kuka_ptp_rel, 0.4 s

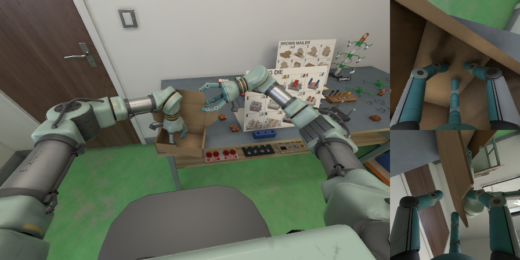R joints 65 40 -54 76 -78 84 48, 574 -113 201, 0 92 -39, -67 29 68, 54, tips 0 -35 146, 30 17 146, -31 18 146. L joints 83 12 -97 78 -127 96 80, 545 23 19, 3 1 -100, 74 67 3, 34, tips 0 27 149, 20 -12 147, -21 -13 147. Torso joints 328. Base. Head -8 48. Camera 102 -13 561, 66 -9 -74, -14 -99 0

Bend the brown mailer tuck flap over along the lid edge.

R: PTP_REL {A1 0.15, A2 -0.28, A3 -0.14, A4 -0.52, A5 -0.07, A6 0.17, A7 -0.20}
R: GRIP(53.2)
L: PTP_REL {A1 -0.44, A2 0.68, A3 -0.80, A4 1.89, A5 -1.73, A6 -0.58, A7 1.91}
L: GRIP(43.7)
L: SET_thumb({thumb_x 0.0, thumb_y -5.2, thumb_z -1.5})
L: SET_index({index_x 0.1, index_y 1.2, index_z 0.3})
L: SET_middle({middle_x 1.2, middle_y 1.3, middle_z -0.4})
